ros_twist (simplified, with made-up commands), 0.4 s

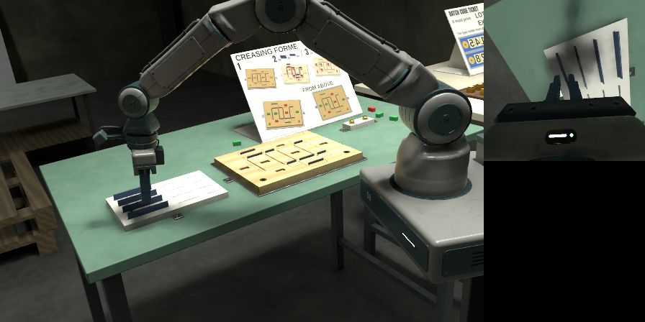R 674 -127 59, 10 1 -99, 11 -99 0, 16. Base. Camera 554 857 517, -10 -92 -38, -98 15 -10

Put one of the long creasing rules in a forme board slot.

twist: {linear: {x: 0.002, y: 0.000, z: -0.022}, angular: {x: -0.06, y: 0.21, z: 0.54}}
gripper: {position: 0.016}
cmd_vel: {linear: {x: 0.000, y: 0.000}, angular: {z: 0.000}}
